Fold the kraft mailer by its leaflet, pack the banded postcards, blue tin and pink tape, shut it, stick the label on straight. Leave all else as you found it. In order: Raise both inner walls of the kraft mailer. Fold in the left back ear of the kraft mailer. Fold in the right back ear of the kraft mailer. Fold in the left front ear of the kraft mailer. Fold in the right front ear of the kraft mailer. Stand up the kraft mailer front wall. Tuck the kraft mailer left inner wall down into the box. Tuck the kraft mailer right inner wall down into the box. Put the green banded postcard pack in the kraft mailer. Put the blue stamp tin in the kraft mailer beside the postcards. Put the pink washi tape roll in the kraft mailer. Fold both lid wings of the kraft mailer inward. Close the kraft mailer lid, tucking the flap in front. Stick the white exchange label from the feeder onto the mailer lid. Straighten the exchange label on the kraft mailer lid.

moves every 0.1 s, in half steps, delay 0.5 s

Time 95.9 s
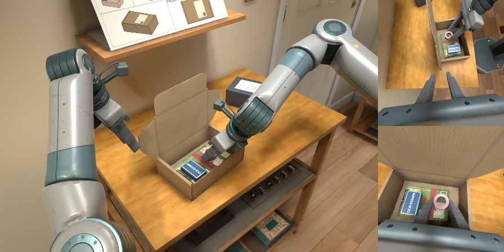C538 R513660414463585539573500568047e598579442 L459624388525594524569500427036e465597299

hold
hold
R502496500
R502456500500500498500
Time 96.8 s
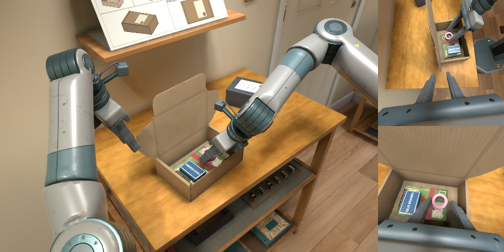C538 R513660414463584539573500568064e598579443 L459624388525594524569500427036e465597299

R544472549454542517500
R546476549450544516500
R548478549449546514500
R548478549449546512500
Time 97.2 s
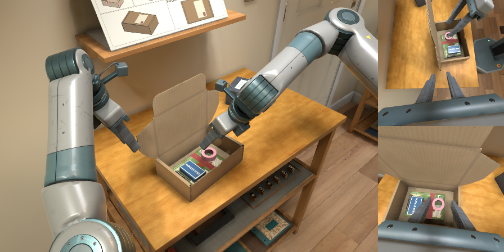C538 R514644415463585537575504566064e604572442 L459624388525594524569501427036e465597299

R546478551449546510500
R544478549448546506500
R540478550448546504500
R536478550450546502500e554524510
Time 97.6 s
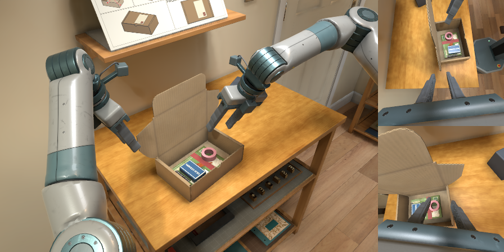C538 R520638423461590522586527543064e621574449 L459624388525594524569500427036e465597299

R530478549450546500500
R524478548449544496500
R514478547449544494500
R504478548448544490500
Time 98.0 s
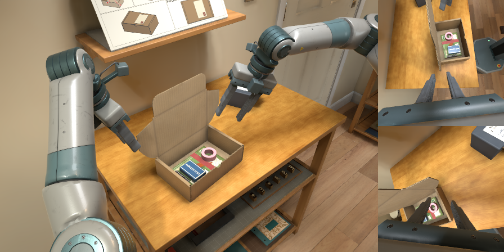C538 R528634432459591504591540506064e637581454 L459624388525594524569501427036e465597299

R489478548450544488500
R477480543452540485472 L502500500
R463492528458534487500 L513514511
R451504508467528490500 L527530521
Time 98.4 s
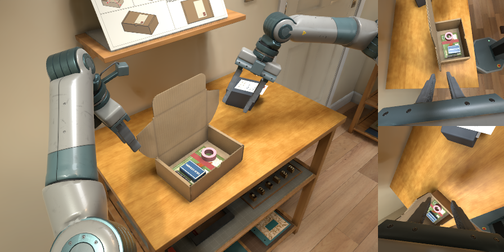C538 R534630441458590487588536468064e646585456 L459624388525594524569501427036e465597299

R441524481479518492500 L536542530
R439538461e443512497 L538544532
R451538457e457510497 L531538527
R468530466e471506497 L524528519
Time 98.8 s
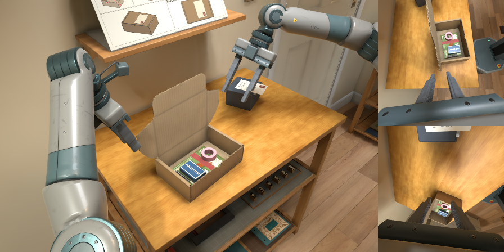C538 R533627450459586470577515438060e643588457 L459624389525594524569501427036e465597299

R486516482 L513516509
R495506491500500502464 L506506503500498500464
hold
R502498498500500500500 L502498498
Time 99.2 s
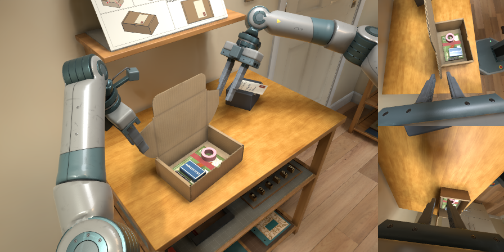C538 R523630449459583461569500427036e633590456 L464630393524594524569500427036e465601301

hold
hold
hold
hold
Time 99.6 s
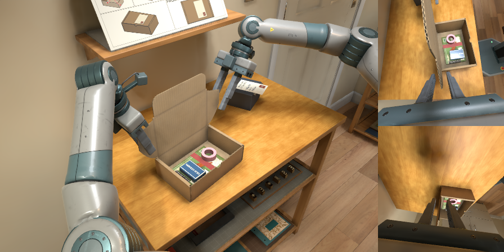C538 R519635445459583462569500427019e630590456 L467634396525594524569500427032e466604303

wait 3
R505498491500520500500 L505498493500480500500
R509498487500540500500 L511498491500460500500
R512498480500554500500 L517498488502446500500
R514498478500558500500 L519498488500442500500
R510498479500558500500 L517498490500442498500e491500471
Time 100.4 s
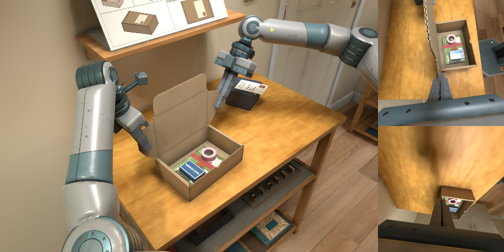C538 R519635445459583462569500427002e630590456 L467634396524594524569500428002e466604303

R508498479500558498500 L517498492500442498500e493494475
R505498477500558498500 L519498494500442498500
R503498477500558498500 L519498494500440498500
R503498475500558498500e488446483 L520498496500440500500
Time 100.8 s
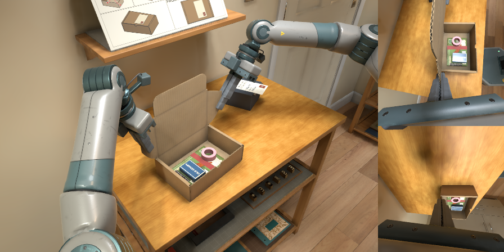C538 R520635443451583472550501413002e637588456 L469634395518594529584501446002e464605298

R501498476500558500500e476444481 L520498496500442500500
R499498476502560502500 L522498497502442500500
R497500476502560502500 L522500499504442502500
R495500476502558504500 L522500501506442503500
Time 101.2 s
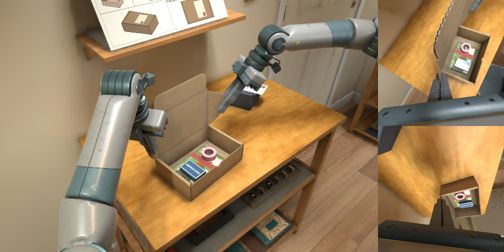C538 R522635440444582491516500401002e644582455 L471634394507594534598500478002e462604293

R495502476505558505500 L520500502506442503500
R495502476505556507500e424462473 L522502501511444505500
R495504476505556509500e418466469 L522504501513444505500
R495504476508554513500e412472468 L522504501517446506500
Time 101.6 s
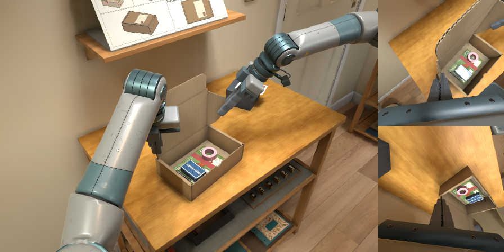C538 R522635436444582512480501402002e642573452 L475634394494593535599501515002e462602292

R495506478510552515500e407482467 L520506502519448508500
R500512480514542520500e414492472 L520510500526458513500
R504518481521530526500 L519516494531470521500
R510524483530516533500 L517522490535484528500
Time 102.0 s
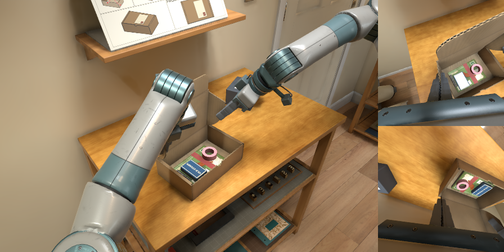C538 R521635432448579533447501415002e632566448 L478635394479592535588502548002e463601295

R512526484536508534500 L514526486540494534500
R513530486540504536500e410554486 L512530484541498538500
R511528487540502534500e403560481 L512530484540500536500
R509520489527502523500 L509522489527500525500
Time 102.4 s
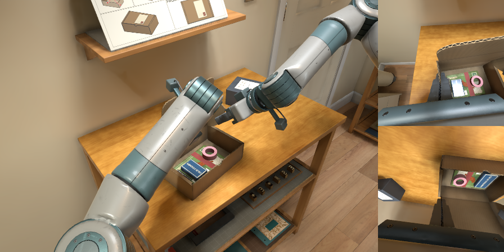C538 R520637429452569553425499434002e617562442 L482636394463585537570499572002e465600299

R505510493513502511500
L504506498502500502500
L502502498
hold
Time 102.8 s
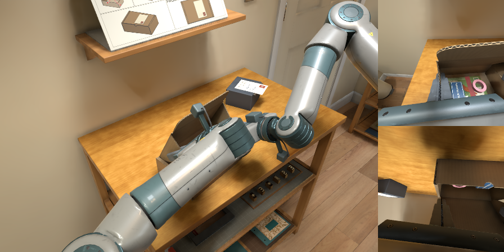C538 R522642426441543568423495437002e604568441 L484640392445564553567496574002e463607297

L502502498500500500522
hold
hold
hold
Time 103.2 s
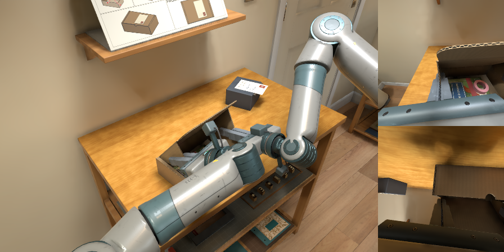C538 R523644425438532572423495436002e595574439 L485642392440554559567494574002e463612296

L505496493
L531484468498500500500e500482502
L558468441496504500500e502452502
L570454427484510502500e504400496
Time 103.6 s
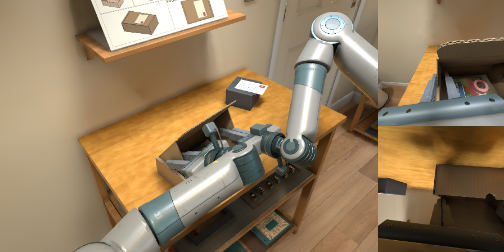C538 R523644425439533572423495437002e595574439 L485643391440554559567494574024e463612296

L562450428472520503500e510372481
L543450441461530511500e508372461
L526450449456540517500
L515448456450546520500
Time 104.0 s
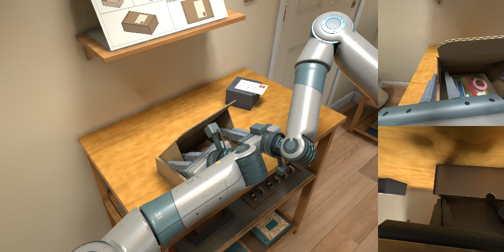C538 R523644425439533572423495437002e596574439 L488641389440554559567495574024e463612296

L513446460446550520506
L514444468444552517500
L518444480443554515500
L523442505445556508500
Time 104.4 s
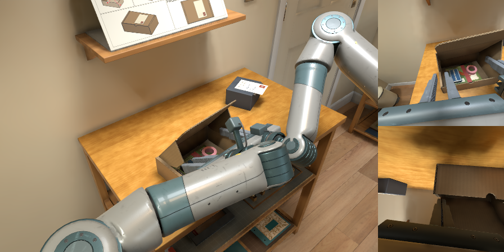C538 R523644425439533572423495437002e596574439 L497633377445561557577509564024e464593293

L530440529448558504500
L536438548450558500500
L537438558451560498500
L538440564451558496500
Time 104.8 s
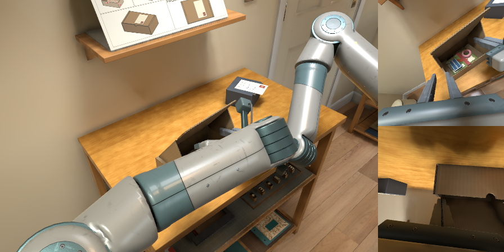C538 R523644425439533572423495437002e596574439 L499624371454573551589535531030e465578284

L538442568453558495500
L540452580459550495500
L539466592467544496500e571472610
L539484608477534495500e579472610
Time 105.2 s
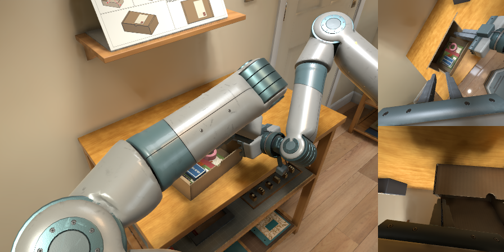C538 R523644425439533572423495437002e596574439 L504614376468587538591539487030e469569286

L538496620483526496500e586484613
L537502629487522495500e591504620
L535508625489520495500e595518620
L522522588
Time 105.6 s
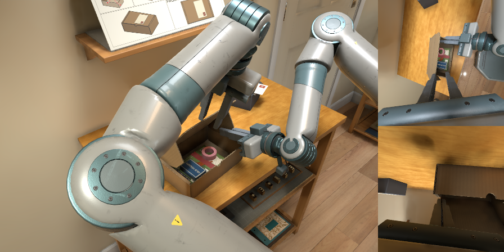C538 R523644425439533572423495437002e596574439 L511604389482596521581526448030e478564303

R500496498 L511536543500506498503
L510542501
L517542476502500502506
L523544471502500502500
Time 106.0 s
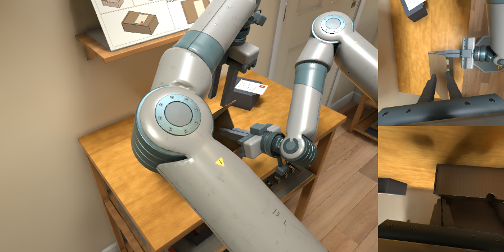C538 R523644425439533572423495437002e595574439 L517603410489599511572516432030e493560324

L520554478500500500507
L507566489
L496568500
R500496498 L487566512496500496500e489540513
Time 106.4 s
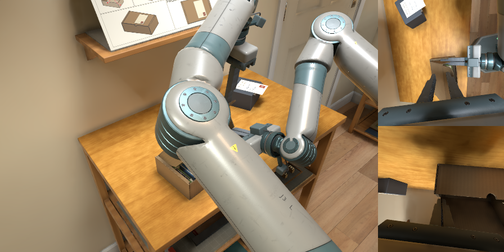C538 R523644425439533572423495437002e595573439 L520610418491599510569513429039e500565334

L480558518493500495497e498538518
L484542516
L491520507
L503488494
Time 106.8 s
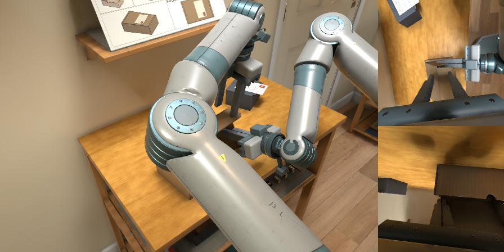C538 R523644425439532572423495437002e595574439 L523618415491599510569514429046e495568332

L510466485502500502500
L510464485
L507476489
hold
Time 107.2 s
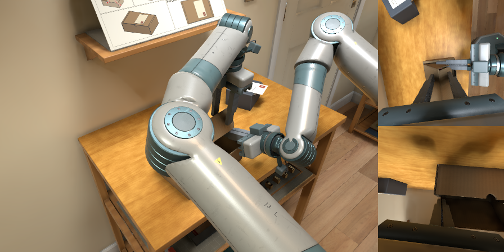C538 R523644426439533572423495437002e595574439 L521627418494600507569509428044e495574335

hold
hold
hold
R502496496502500502516 L500498498
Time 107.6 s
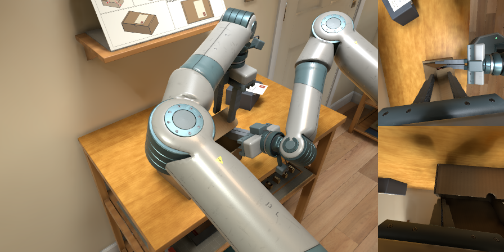C538 R523644425439533572423495437002e596573439 L522622416493600507569510428044e495572334

hold
hold
hold
R503498494498500500500
